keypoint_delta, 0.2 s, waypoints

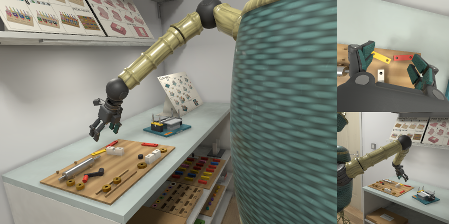R -304 306 936, -43 84 33, 60 0 80, 92. Base. Camera 395, -2 24 97, 100 7 0

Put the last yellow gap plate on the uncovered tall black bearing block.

R475506473498499526521498506
